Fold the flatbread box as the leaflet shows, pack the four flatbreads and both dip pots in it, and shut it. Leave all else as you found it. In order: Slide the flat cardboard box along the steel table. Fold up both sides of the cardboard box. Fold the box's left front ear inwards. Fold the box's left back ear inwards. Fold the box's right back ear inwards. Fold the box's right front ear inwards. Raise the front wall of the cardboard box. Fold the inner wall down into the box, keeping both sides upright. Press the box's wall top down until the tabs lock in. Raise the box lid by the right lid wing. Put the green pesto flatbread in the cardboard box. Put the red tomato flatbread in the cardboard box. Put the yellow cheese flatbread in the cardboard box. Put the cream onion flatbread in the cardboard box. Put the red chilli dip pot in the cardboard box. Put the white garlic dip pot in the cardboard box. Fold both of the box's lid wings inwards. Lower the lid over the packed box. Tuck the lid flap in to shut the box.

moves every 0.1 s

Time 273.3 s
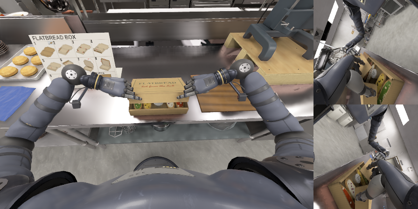C557 R536601328454586524417468454059t515497625i515598625m506544574r490540566l479539560e618595271 L469601325543585529413531538059t515503625i515402625m506457574r490460563l479460558e381593267 E496557

Lr500500502l500500502
R500500500500500499500t500497500i499501501 L500500500499499500500t500504500i500497500r500500502
R501493498499501496500t500490498i500508499 L503497500495494502500t500509499i500492499l500500501
R502484496497503493500i500509498 L505493500489487504500
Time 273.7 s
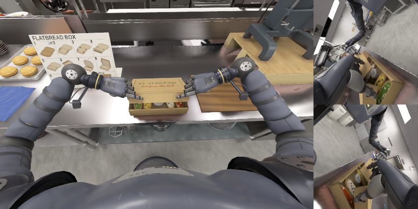C557 R536599327458588523415471455067t515491624i515604624m506544574r490540566l479539560e618594272 L470600325540588527410531530068t515510624i515396624m506457574r490460566l478460559e381593267 E496557

R502478494496504490500i500505498 L507490500485481506500
R502475492496505488500i500501500 L508489500482477507500
R501478493497506489500 L508490500481475507500
R500483496498506491500 L506492499481475505500
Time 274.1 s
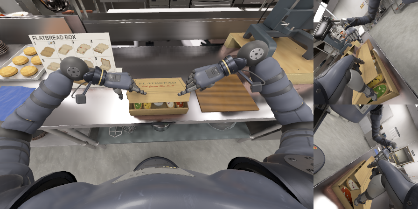C557 R537590325475594521408484464072t515488623i515607623m506544574r490540566l479539560e620586278 L472596324523597513404524489070t515512623i515396624m506457574r490460566l478460559e381588273 E496557

R492491507500508493500i500499500 L506495498483476502500
R480498519502510494500 L506499497486478498500
R468501534504511495500 L508501497488480495500
R459502546505513496500 L509502497488480494500
